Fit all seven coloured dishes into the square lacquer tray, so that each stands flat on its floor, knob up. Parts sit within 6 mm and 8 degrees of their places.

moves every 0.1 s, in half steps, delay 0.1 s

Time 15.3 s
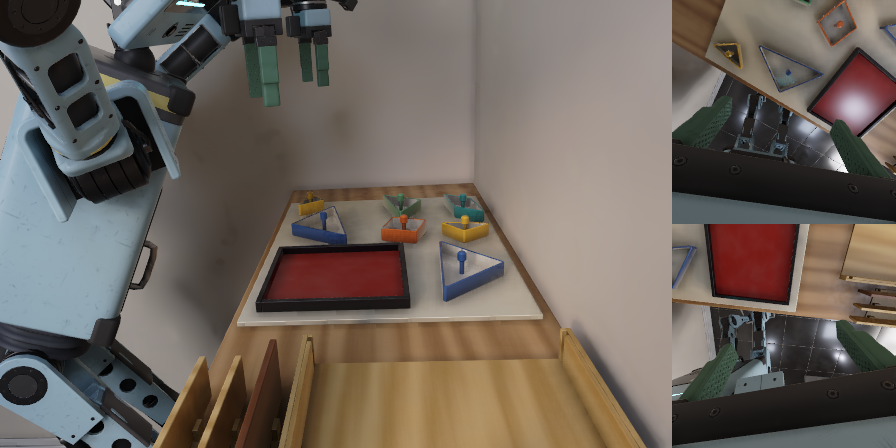C519 R475525453500600500527500404110e426485396 L491528539500600500527500404110e447491600

hold
Le506508502
Le516522503
Le521532505
Le522532503
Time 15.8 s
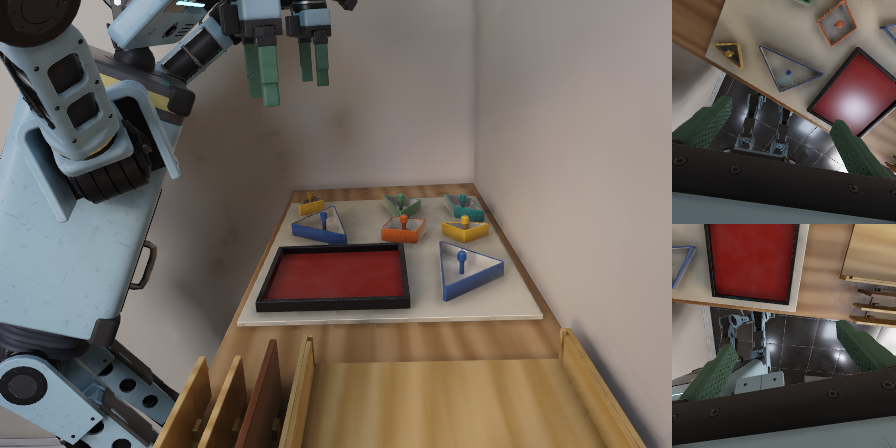C519 R475525453500600500527500404110e426486396 L491528538500600500527500404110e448493600

hold
hold
L500500500
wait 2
B500499499
B500496497
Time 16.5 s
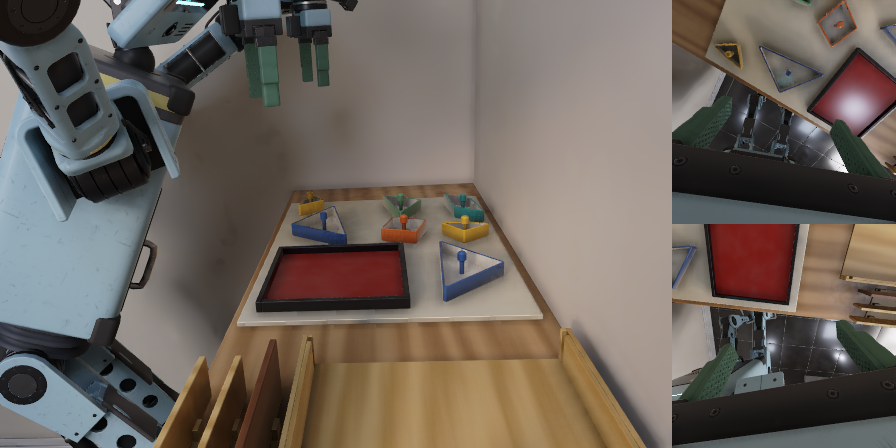C519 R475525453500600500527500404110e426485395 L491528539500600500527500404110e451497600

B501491493
B501486488
B501482484
B501478481
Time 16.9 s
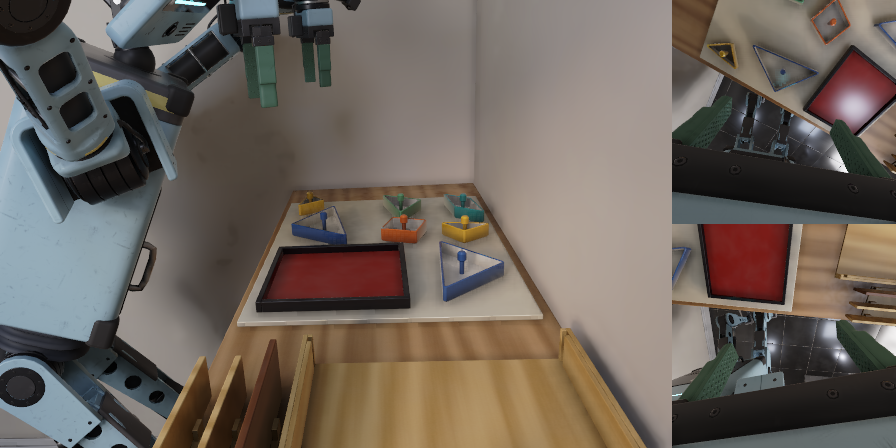C519 R475524448500600500525499403110e425485391 L493528533500600500525500403110e454497596

B501474478
B501470475
B501468472
B501466470
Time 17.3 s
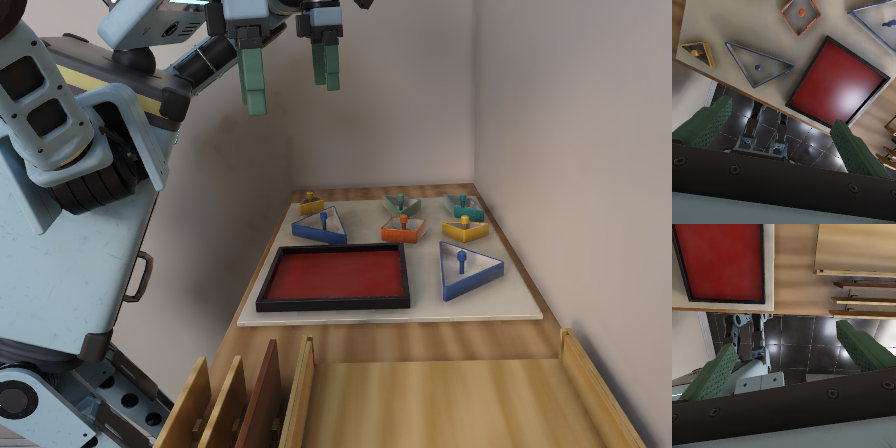C519 R474525429500600500517500402110e418485374 L498528512500600500517500401110e465497575

B501464469
B501463469
B501464469
B502465470
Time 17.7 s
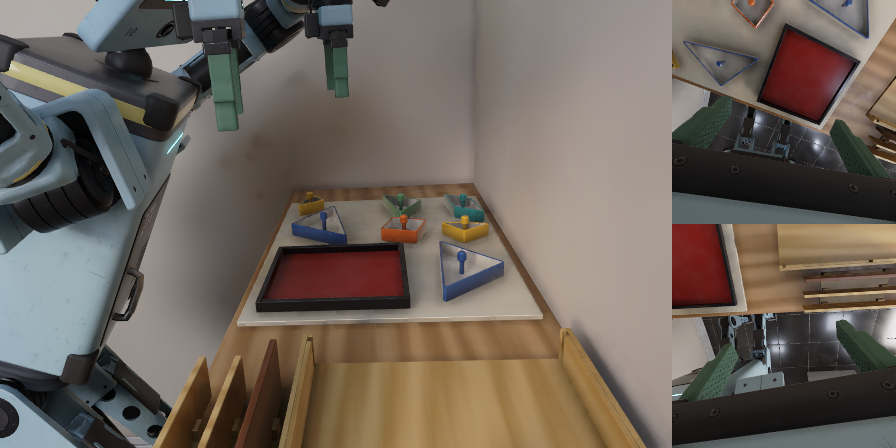C519 R470525408500600500509500400110e411485361 L501528489500600500509500400110e473497557

B502465470
B501467472
B501470474
B501473477
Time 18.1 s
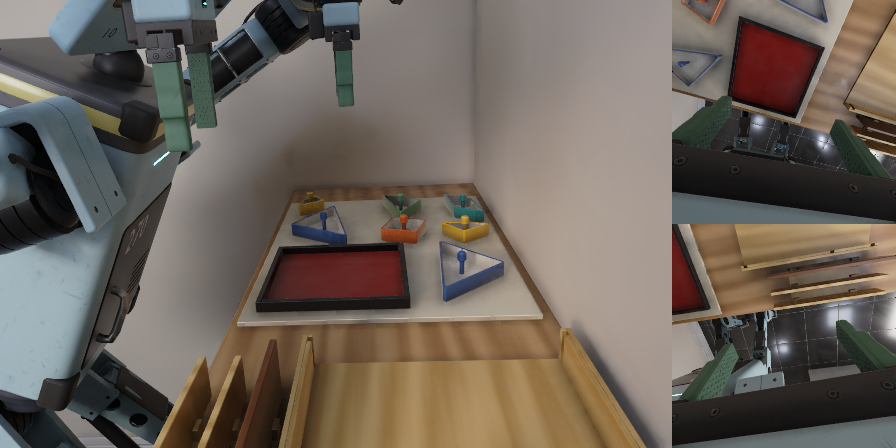C519 R465525386500600500500500400110e402485344 L503528464500600500500500400110e481497535

B501476480
B501480483
B501485486
B500490491
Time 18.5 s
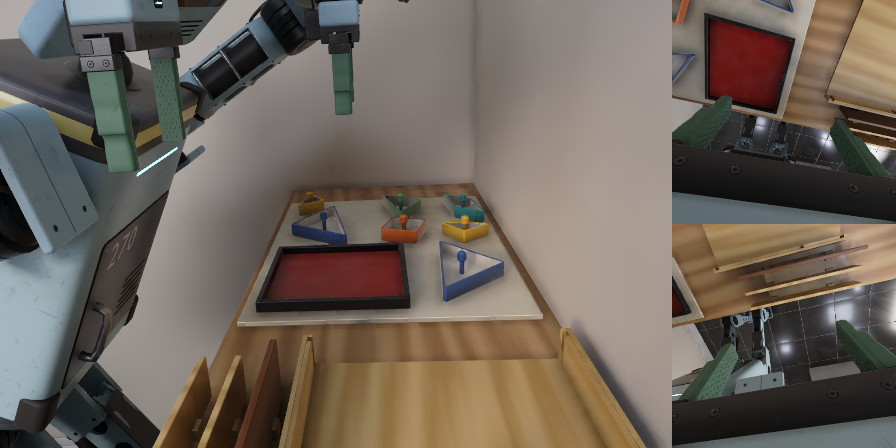C519 R459525371500600500494500400110e394485333 L503528446500600501493501400110e485497518

B500494495
hold
hold
hold
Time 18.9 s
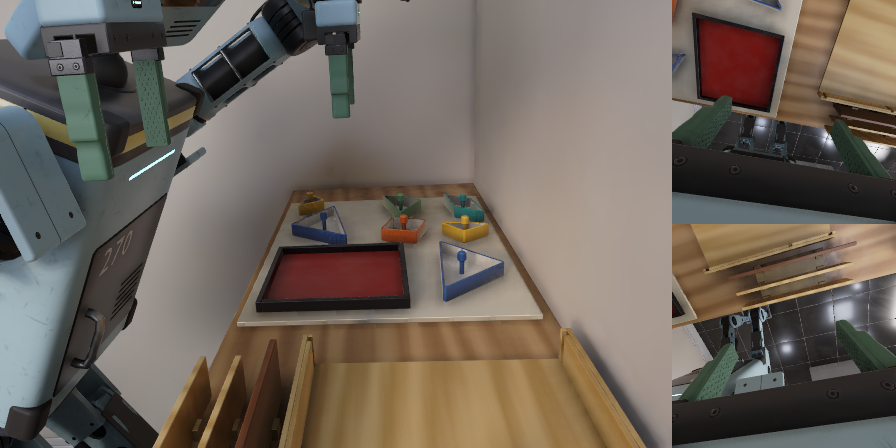C519 R457525367500600500492500400110e392485330 L502528441500600500491500400110e486497513

hold
hold
L499506508500506500460
L497514522500516500460
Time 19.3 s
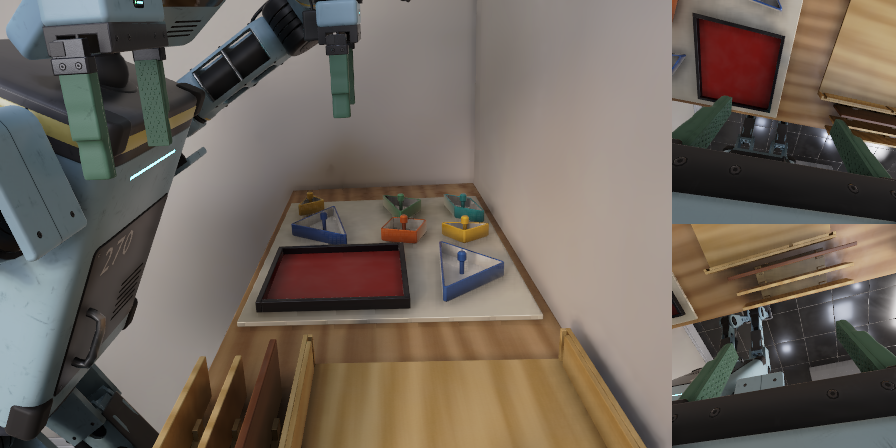C519 R458525367500600500492500400110e392485330 L502528442500600500492500400110e486497514

L494528549500534500460e504510556
L491544575500552500460e502516587
L486556597500564500462e502534604
L485562605500572500500e503554609
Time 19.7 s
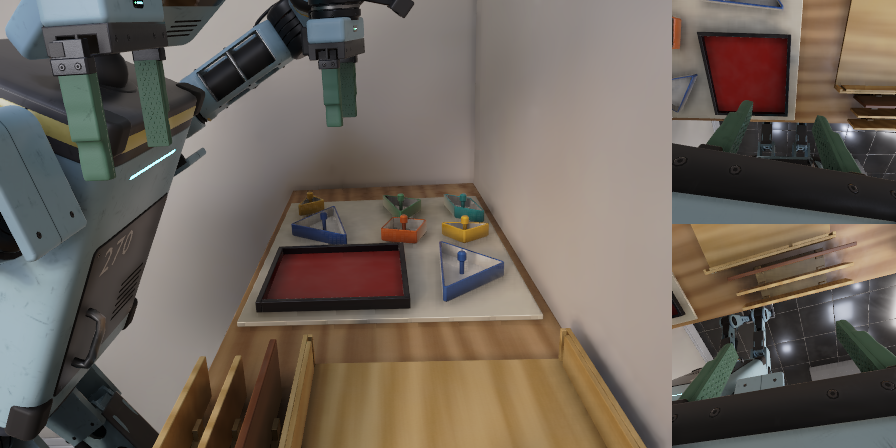C519 R458525367500600500492500400110e392485330 L501534452500600500467500406060e488500525

L485564607502576501500e497564609
L485564605502576501500e476544606
L485566607502576501500e464542606
L485562607502574501500e461556603
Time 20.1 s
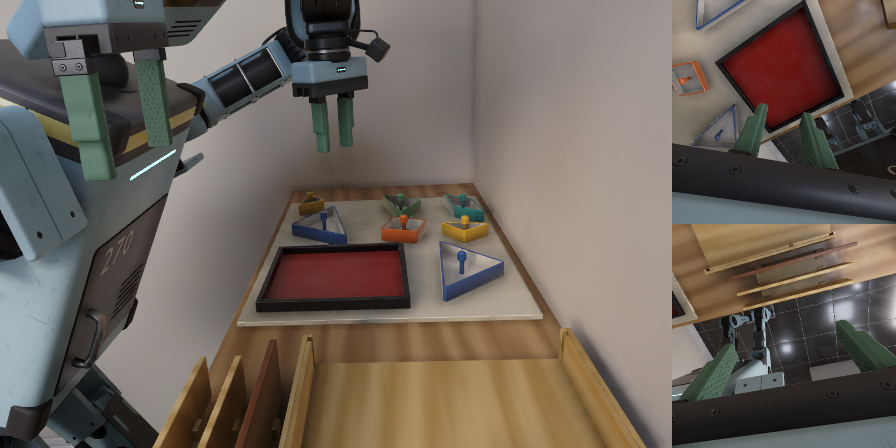C519 R458525367500600500492500400110e392486330 L498550478500600500417500444037e484514556

L485564607502574501500e454564598
L485564607502576501500e442564594
L485564607502576501500e429558590
L485562605502576501500
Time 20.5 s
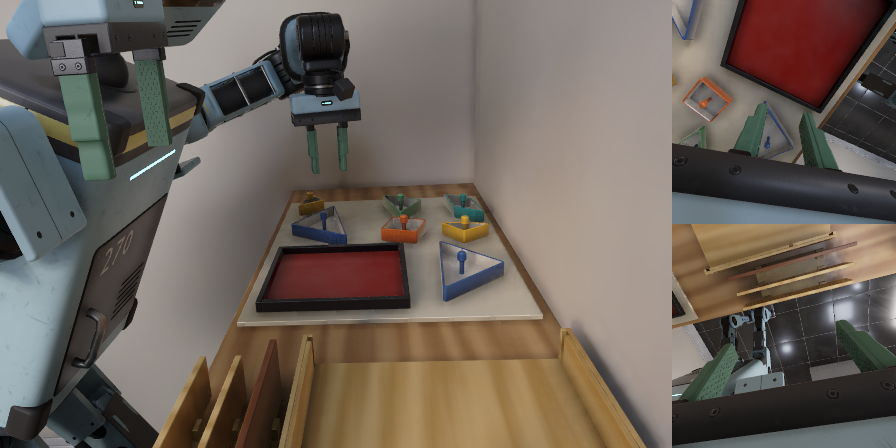C519 R458525367500600500492500400110e392485330 L495562499500600500400500491037e475525572

L483562606502576501500
L485562605503574499500
L486558597503568499500
L487548582502560501500
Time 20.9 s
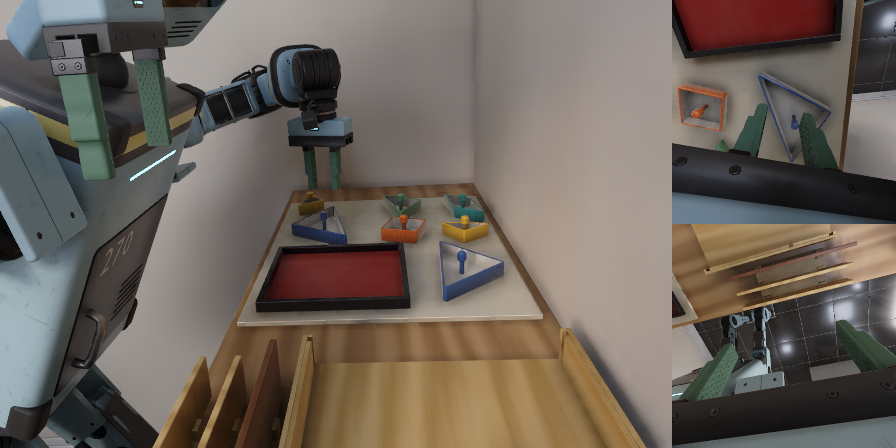C519 R458525367500600500492500400110e392486330 L492576522500600500411500546037e456536589

L492532554500542500500
L497516528500522500500
L499506510
hold
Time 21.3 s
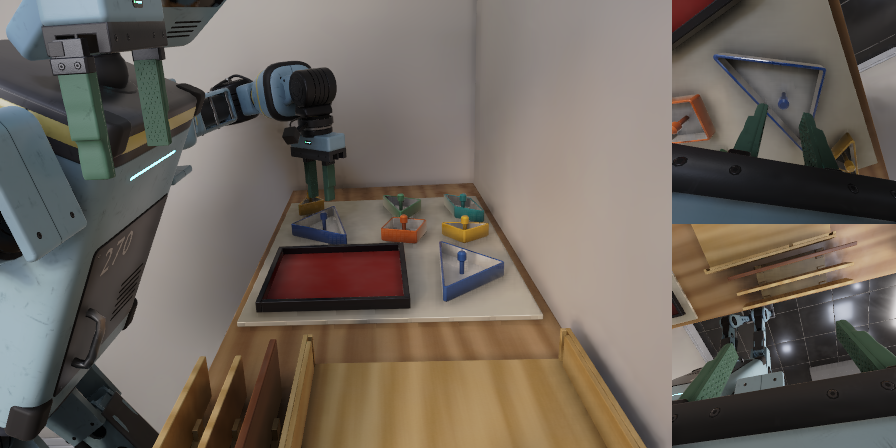C519 R457525367500600500492500400110e392485330 L490584535500600500431500572037e442540595

hold
L503524497
L504546495
L501544496
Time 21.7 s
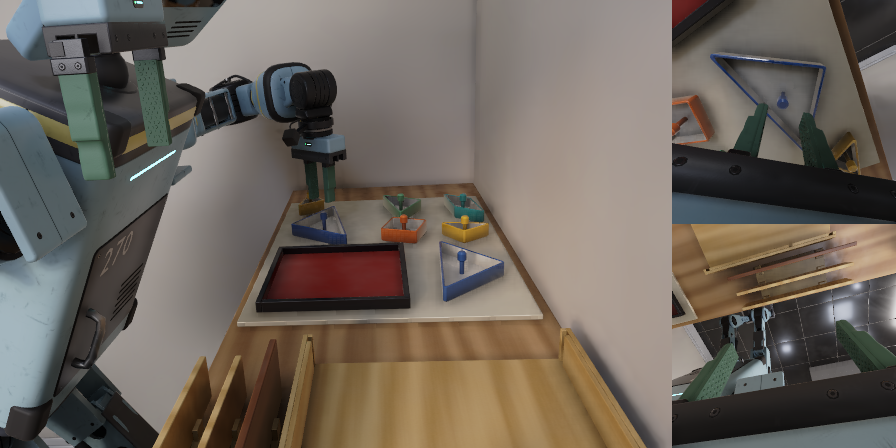C519 R457525367500600500492500400110e392485330 L491586535500600500431500572037e442540595

L501532498
L500520500
L500512500
L500506500
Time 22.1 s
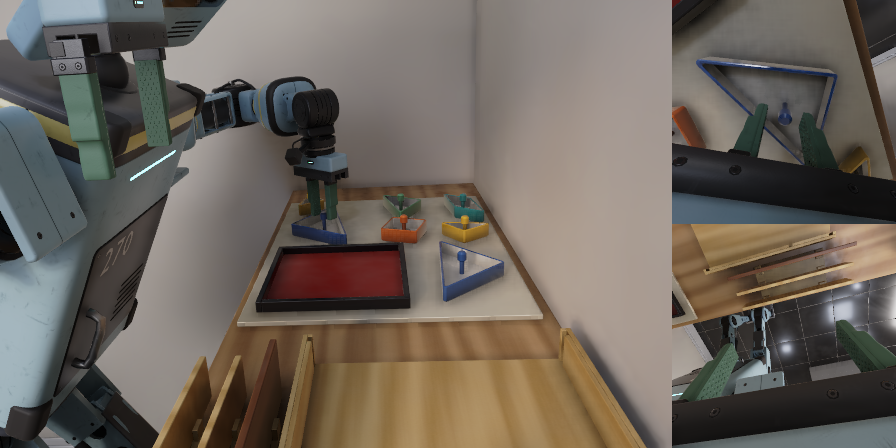C519 R458525367500600500492500400110e392485330 L491594535500600500431500572037e442542595

hold
hold
hold
L500500500500502500472
hold
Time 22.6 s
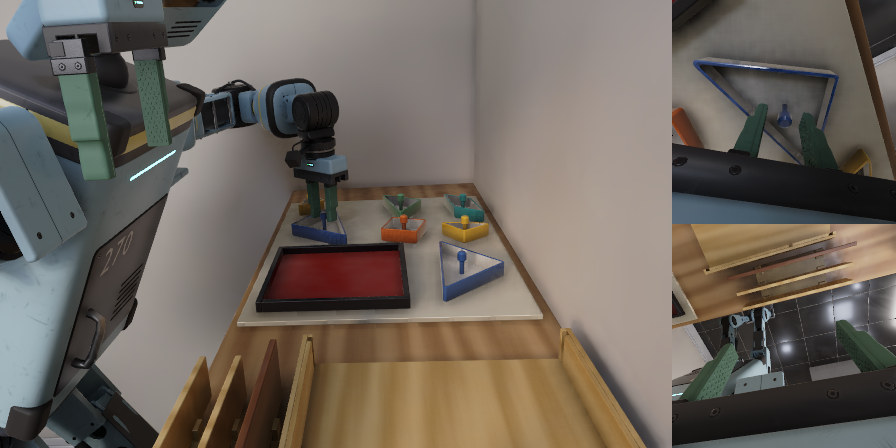C519 R458525367500600500492500400110e392485330 L491594535500600500431500573037e442542595

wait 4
L500500500500500500494
hold
hold
L501484498
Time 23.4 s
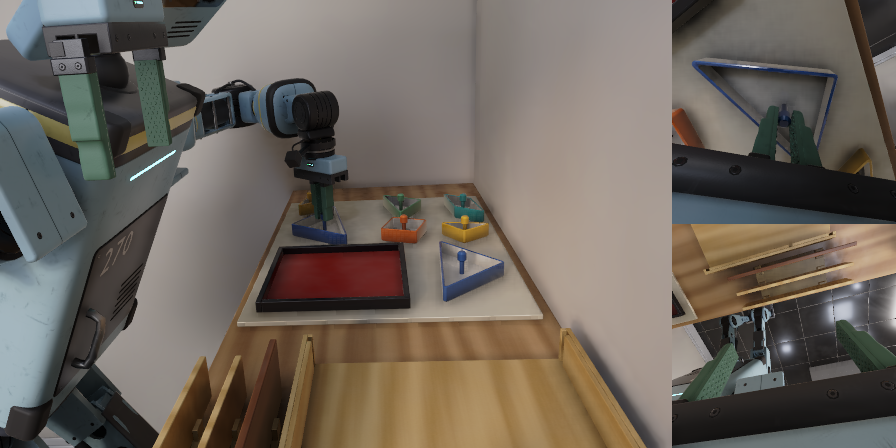C519 R458525367500600500492500400110e392485330 L491594535500600500432500573014e442542595

L502466494
L510448476
L518438453500504500500e558478478
L532442424500508500500e591474457
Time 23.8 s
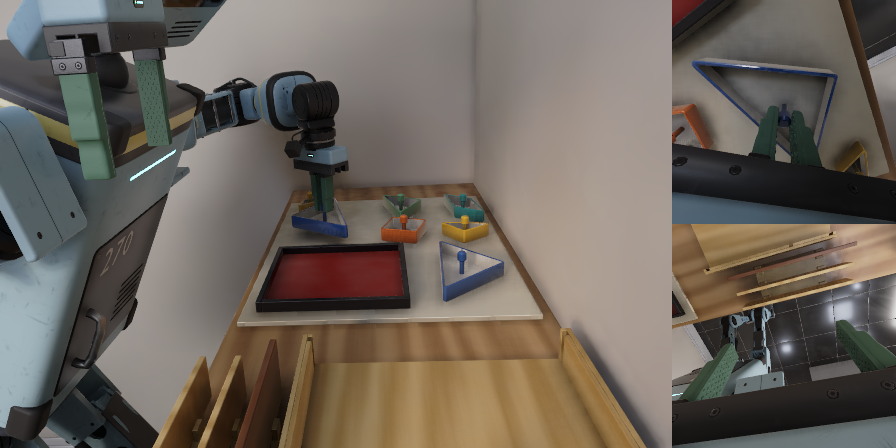C519 R457525367500600500492500400110e392485330 L492586531500600500432500573014e449539593

L542456400500508500500e609476442
L544478388500510500500e611480428
L545492386500510500500
L546498385500510500500
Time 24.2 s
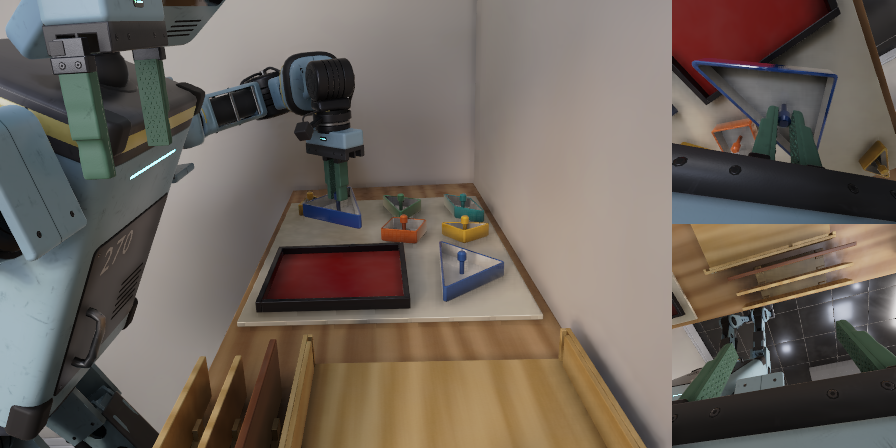C519 R458525367500600499492499400110e392485330 L499579512500600501436500577014e467535582

L545498386498510499500
L544498388498510499500
L543500394498508499500e560492404
L535506417499506497500e541492423
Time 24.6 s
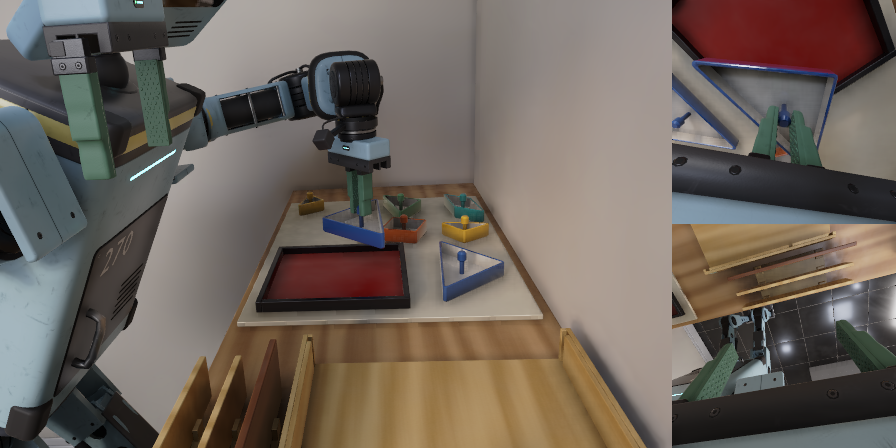C519 R458525367500600499492500400110e392485330 L509578487500600501443499582014e486534560

L523510445499506497500
L512512472
L504514493
hold
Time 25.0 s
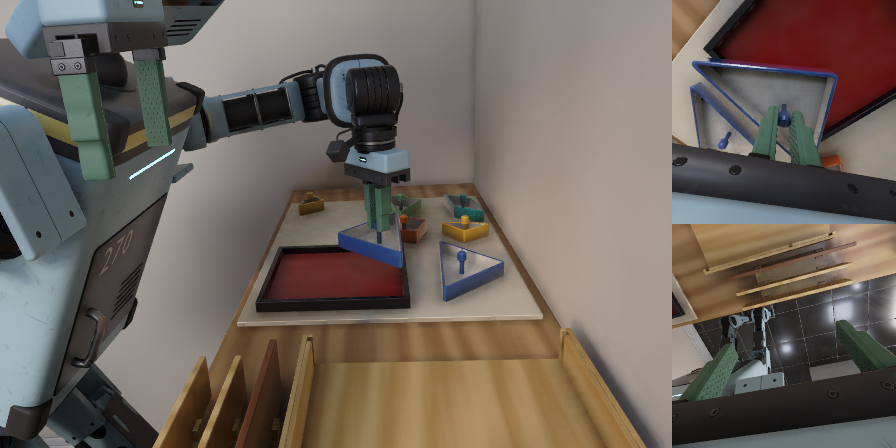C519 R458525367500600500492500400110e392485330 L514581473500600500446500584014e493534548

hold
L500498500
hold
L500502500
L497512501
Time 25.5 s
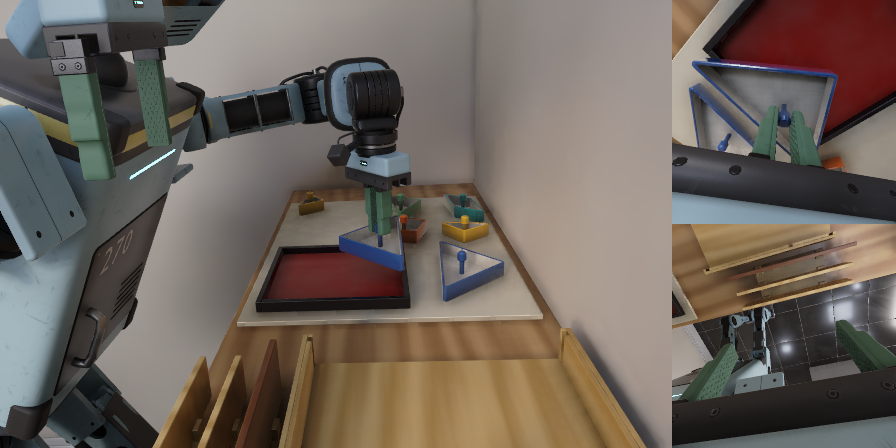C519 R458525367500600500492500400110e392485330 L514581473500600500446500584014e493535548

L494526500
L496538501
L498544499
L500536500
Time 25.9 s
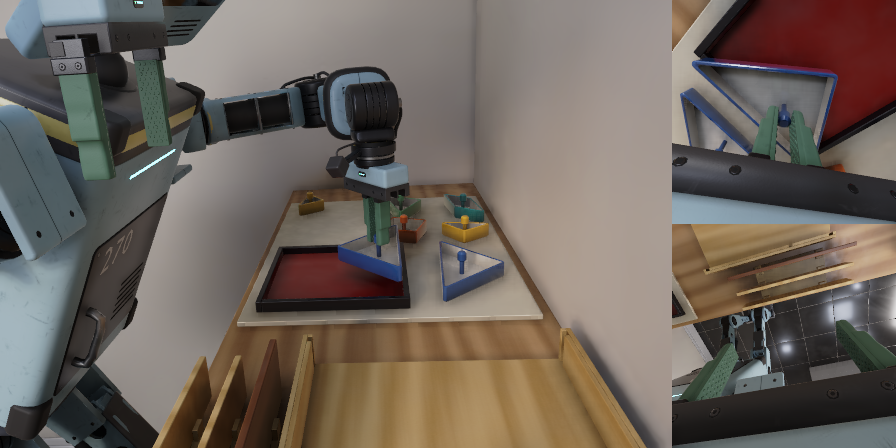C519 R458525367500600500492500400110e392485330 L513587473500600500446500584014e493538548

L500526500
hold
L500502500
hold
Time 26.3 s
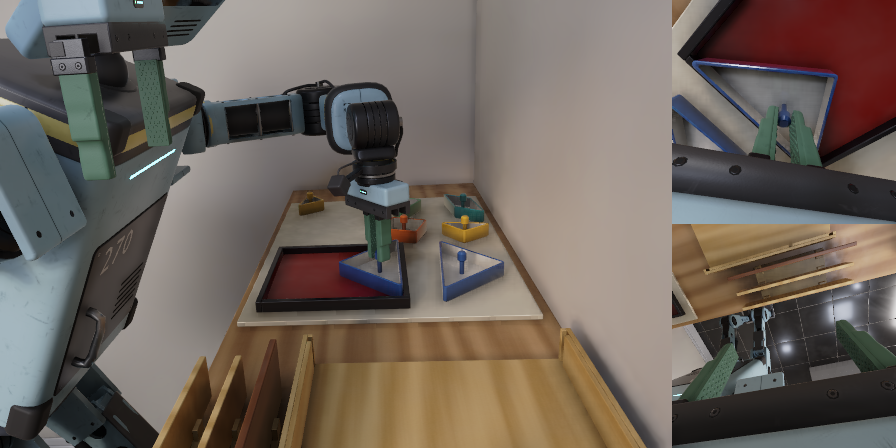C519 R458525367500600500492500400110e392485330 L513593473501600500446500584014e493541548

hold
L500498500
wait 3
L500500500500500500522
hold
hold
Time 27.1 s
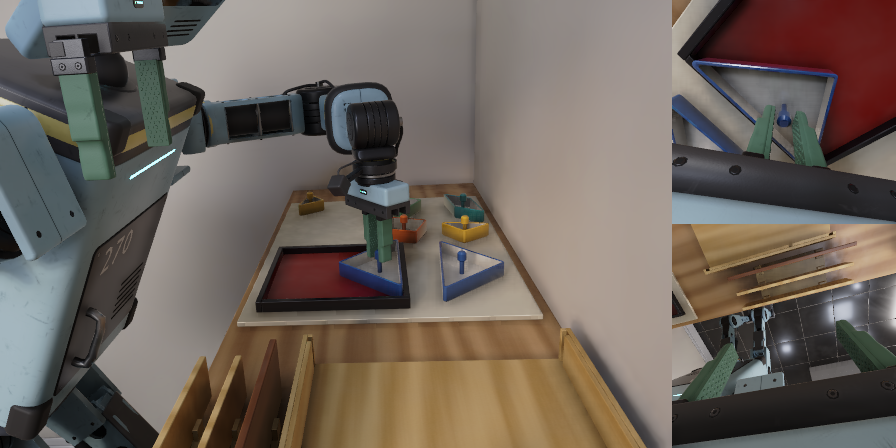C519 R458525367500600500492500400110e392485330 L513593473501600500446500584028e493541548

hold
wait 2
L500488500
L504474501500496500500
L522464499500486500500
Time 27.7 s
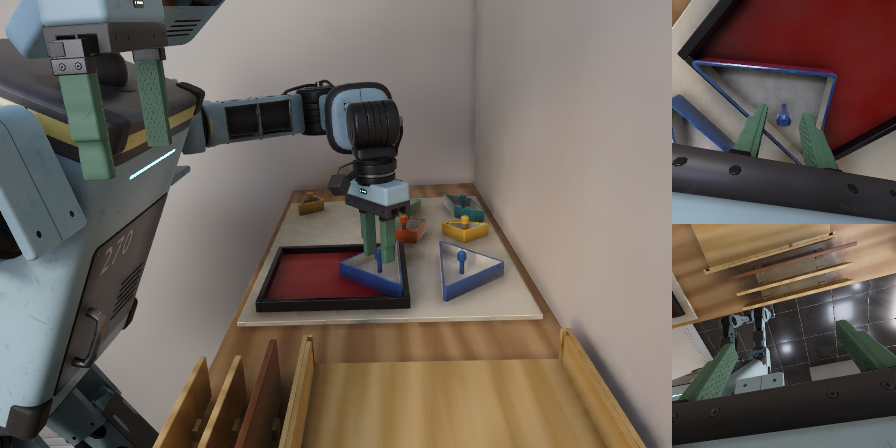C519 R458525367500600500492500400110e392485330 L513592473500600500446500584036e493541548

L543464498500474500500
L572476495500456500500
L595492494500440500500
L604500491500436500500e516492448
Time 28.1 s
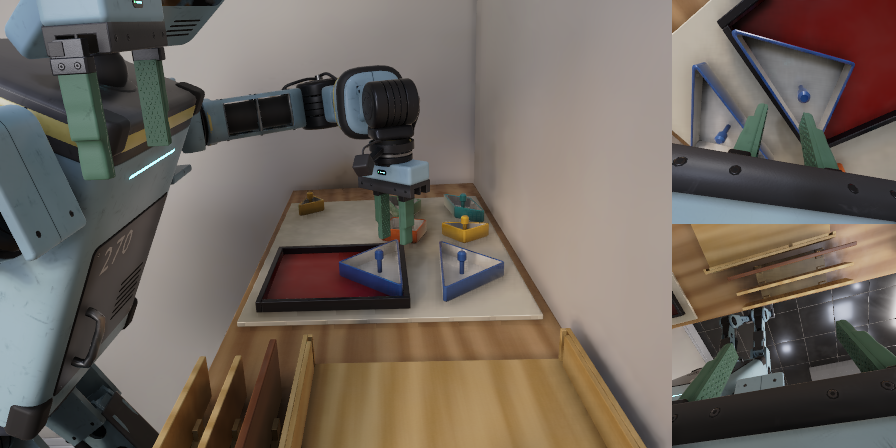C519 R457525367500600500492500400110e392485330 L525585472500600500426500567036e495537542

L602504493500436500500e516492442
L580510494500450500500
L554518497500466500500
L528518499501482498500
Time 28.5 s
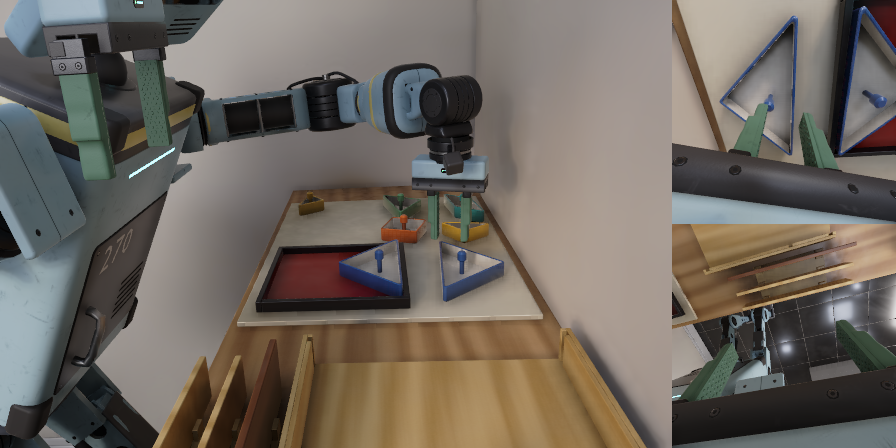C519 R458525367500600500492500400110e392485330 L543586471499600500406499533036e497537532

L511516499
hold
L500502500
hold
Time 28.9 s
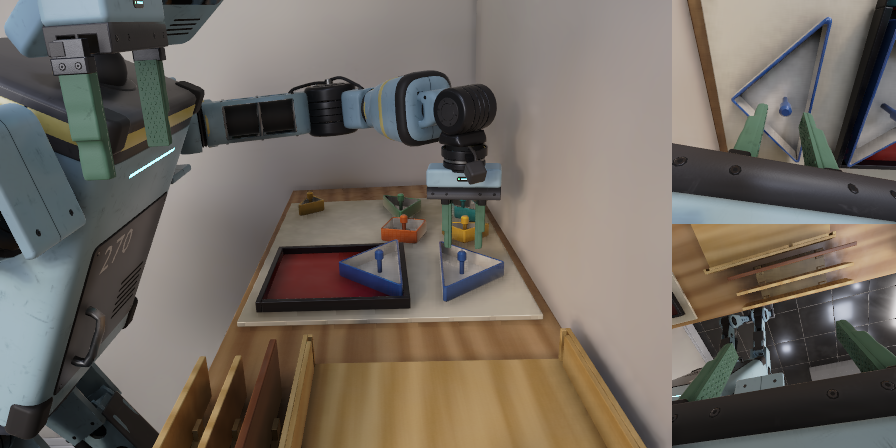C519 R458525367500600500492500400110e392485330 L547589470500600501403499526036e498538530

hold
L498516499
L497528501
L497528501
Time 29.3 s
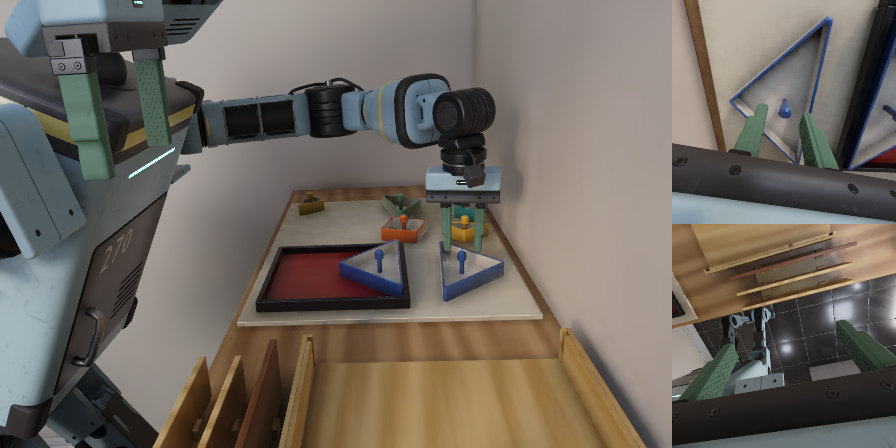C519 R458525367500600500492500400110e392485330 L547592470500600501403500526036e498540530

L500518500
L500510500
hold
hold
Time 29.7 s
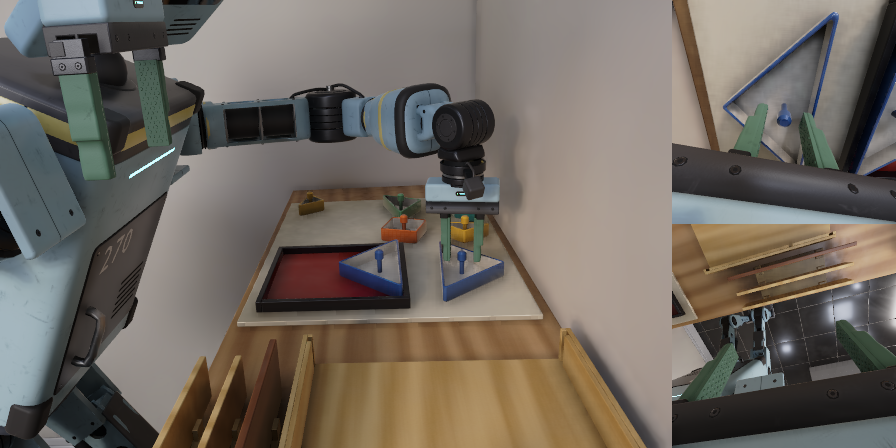C519 R458525367500600500492500400110e392485330 L547595470500600501403500526036e498541531

L500500500498500499472
hold
hold
hold
hold
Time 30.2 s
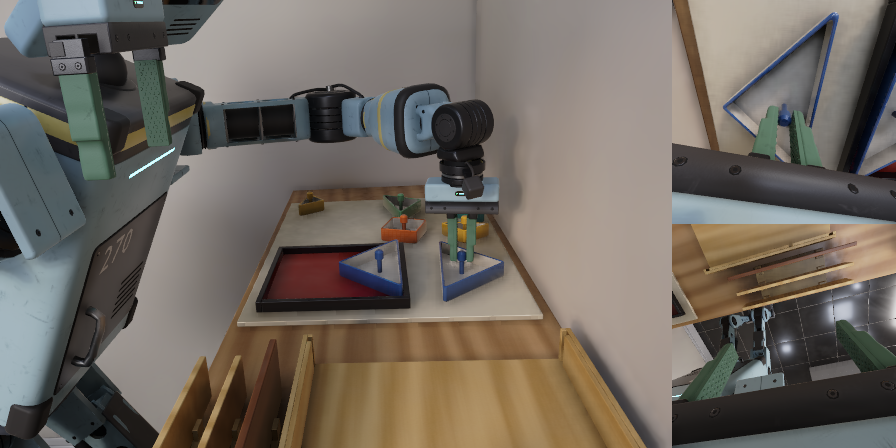C519 R458525367500600500492500400110e392485330 L547595470500600500403500526015e498542531

hold
L500500500500500500494
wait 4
L498484499
L496464501500504500500
L480442508501518498500
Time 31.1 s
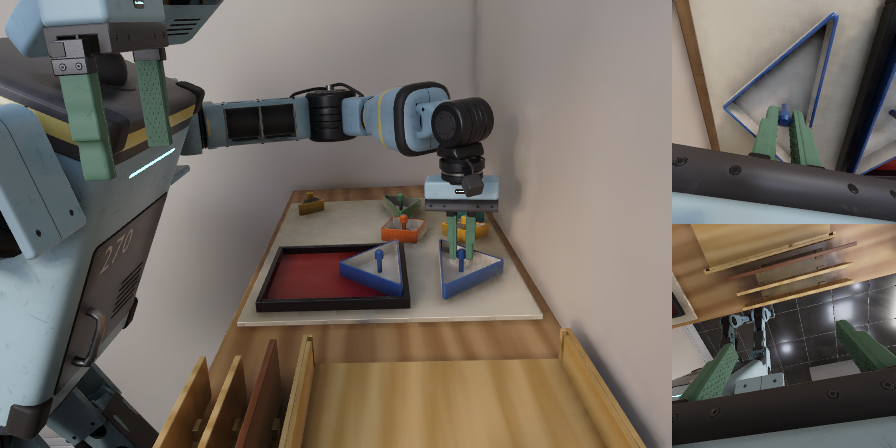C519 R458525367500600500492500400110e392485330 L546592470500600500404500526014e498541531

L458432517501536498500e492464537
L435440529500554500500e485468556
L418458535499568502500e476480570
L409478537499576502500
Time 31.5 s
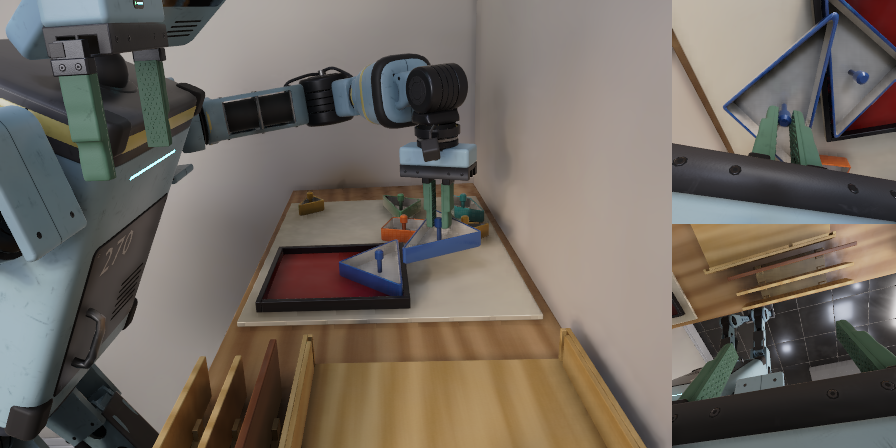C519 R458525367500600500492500400110e392485330 L536580475501600500417501555014e496535539

L409492537500580500500
L409504539501580503500
L409500539501578503500
L409500539501576503500e469504555
